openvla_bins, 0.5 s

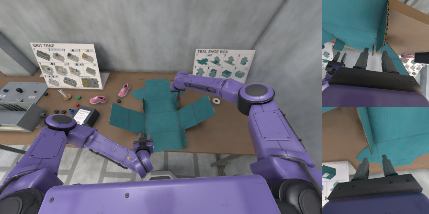R 103 -112 845, -5 15 99, -99 9 -6, 40. L -93 165 669, -8 -33 94, -99 9 -6, 40. Base. Head -3 56. Camera 1536, 0 -56 -83

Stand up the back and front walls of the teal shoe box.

129 143 147 128 128 128 108 129 153 147 167 124 132 108 128 128 128 128 128
